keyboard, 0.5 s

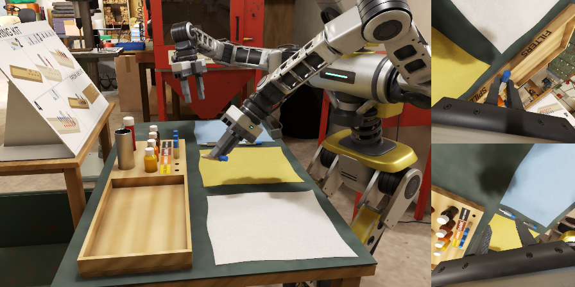R -71 290 1126, 16 98 -14, 67 0 74, 51. L 2 355 806, -64 75 -17, -52 -59 -62, 16. Base. Camera 453, 0 37 93, 100 1 0

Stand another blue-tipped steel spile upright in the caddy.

L> a13 r8 w1 k11 e15 l1 x16
